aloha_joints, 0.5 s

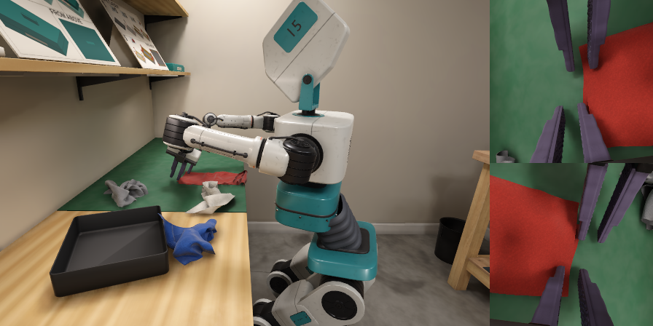R joints 86 34 -82 73 -81 66 -79, 622 -104 25, 23 47 -85, 85 33 41, 20. L joints 101 12 -105 79 -102 58 2, 620 -25 24, 49 -19 -85, -85 -34 -41, 20. Torso joints 221. Base. Camera -83 875 443, 37 -88 -31, -92 -39 2
[1.756, 0.202, -1.838, 1.385, -1.786, 1.012, 0.031, 0.15, 1.493, 0.592, -1.436, 1.279, -1.416, 1.145, -1.382, 0.16, 0.221, 0.000, 0.000, 0.000]

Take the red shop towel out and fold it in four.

[1.748, 0.197, -1.840, 1.375, -1.788, 1.007, 0.028, 0.15, 1.488, 0.589, -1.433, 1.254, -1.410, 1.147, -1.406, 0.16, 0.220, 0.000, 0.000, 0.000]
